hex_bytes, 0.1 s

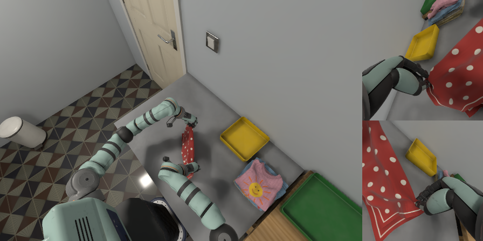R -37 871 185, 0 100 0, 93 0 36, 0, tips 13 39 102, 17 47 105, 3 45 104. L -35 872 435, 3 100 -1, -100 3 7, 0, tips 14 -37 102, 22 -47 105, 4 -43 104. Base. Camera 983, -10 88 47, 99 11 0

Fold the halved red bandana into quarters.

7CD8408428017FF832FFF80080080080080080080080080080F7AE8417F17FF7F6FFF800800800800800800800800800800800800
